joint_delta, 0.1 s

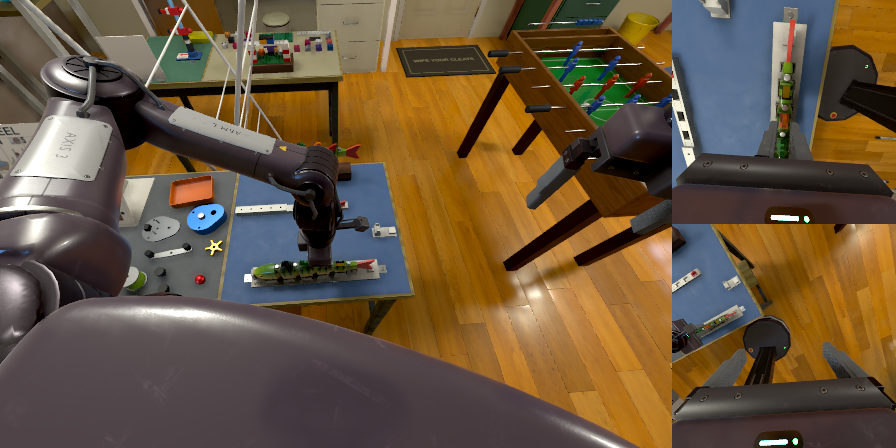R joints -17 139 44 121 -75 47 154, 386 -219 1229, 0 0 -100, 0 -100 0, 110. L joints 88 38 -113 118 -69 -13 -82, 357 132 901, 0 0 -100, -94 -35 0, 18. Torso joints 803. Base. Head 18 59. Camera 120 20 1499, 49 16 -86, 30 -95 0

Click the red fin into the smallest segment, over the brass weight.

R499500500499500500500500 L529505524500471540502500 B500500500
